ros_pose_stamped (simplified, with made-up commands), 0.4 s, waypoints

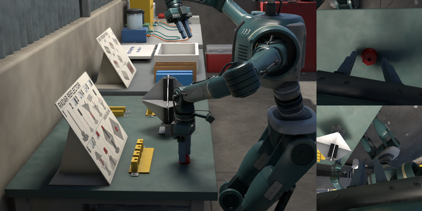R 340 -243 353, -38 39 -83, -71 -71 -1, 22. L 336 287 27, 0 1 -100, 23 97 1, 60. Base. Camera 296 1805 664, 8 -95 -29, -100 -8 -2
right_pose: {position: {x: 0.3401, y: -0.2431, z: 0.3528}, orientation: {x: -0.886, y: 0.365, z: 0.264, w: 0.114}}
right_gripper: {position: 0.0220}
left_pose: {position: {x: 0.3358, y: 0.2870, z: 0.0268}, orientation: {x: 0.117, y: 0.993, z: 0.003, w: 0.001}}
left_gripper: {position: 0.0599}
base: {forward: 0.0000, left: 0.0000, turn_left: 0.000}

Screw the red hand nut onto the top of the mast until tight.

right_pose: {position: {x: 0.3402, y: -0.2430, z: 0.3527}, orientation: {x: -0.886, y: 0.365, z: 0.264, w: 0.114}}
left_pose: {position: {x: 0.3361, y: 0.2869, z: 0.0188}, orientation: {x: 0.117, y: 0.993, z: 0.003, w: 0.002}}
base: {forward: 0.0000, left: -0.0001, turn_left: 0.000}
